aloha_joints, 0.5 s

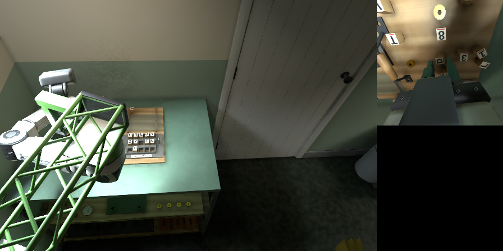R joints -99 84 108 96 -82 -73 152, 624 341 74, 0 0 -100, -47 88 0, 33. Torso joints 499. Base. Camera -30 -364 1266, 59 14 -79, 31 -95 6
[-1.719, 1.467, 1.885, 1.680, -1.430, -1.272, 2.658, 0.35, 0.499, 0.000, 0.000, 0.000]

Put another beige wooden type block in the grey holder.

[-1.711, 1.425, 1.912, 1.645, -1.394, -1.246, 2.677, 0.35, 0.499, 0.000, 0.000, 0.000]
